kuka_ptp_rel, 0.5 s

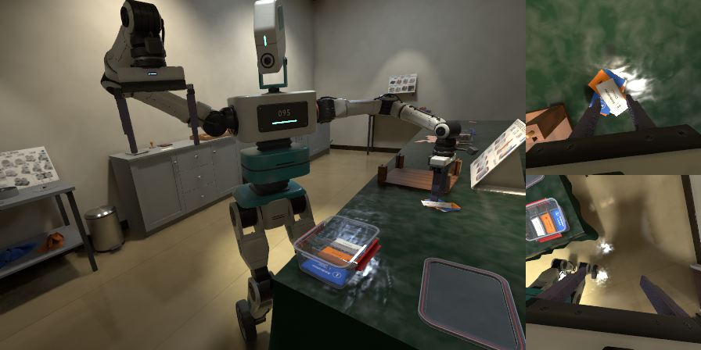R joints -3 119 27 100 -56 105 -157, 347 -413 378, 0 0 -100, 0 -100 0, 128. L joints 104 85 -121 91 91 -73 23, 381 542 42, 0 0 -100, 31 -95 0, 58. Torso joints 326. Base. Camera 970 -407 464, -89 33 -30, 37 93 -8

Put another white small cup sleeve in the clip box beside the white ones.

L: PTP_REL {A1 -4.17, A2 -1.75, A3 -0.24, A4 -1.86, A5 0.60, A6 4.13, A7 20.94}
